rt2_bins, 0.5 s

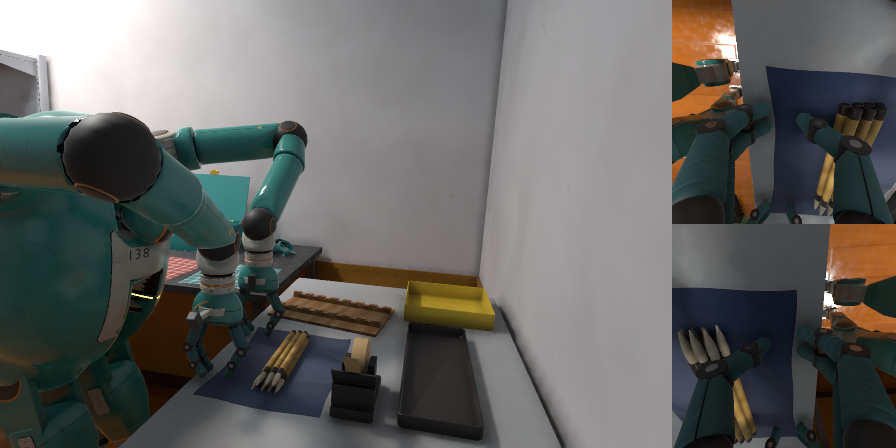R 332 -101 25, -1 0 -100, -100 6 1, 28, tips 0 -23 146, 12 22 147, -12 22 147. L 345 89 23, 1 0 -100, 100 -6 1, 28, tips 0 23 146, 12 -22 146, -12 -22 146. Base. Camera 640 -789 420, -15 98 -17, 99 15 5

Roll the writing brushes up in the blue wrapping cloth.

0 128 128 125 128 128 128 198 128 128 128 128 128 128 128 128 128 128 128 124 128 128 128 199 128 128 128 128 128 128 128 128 128 128 128 128
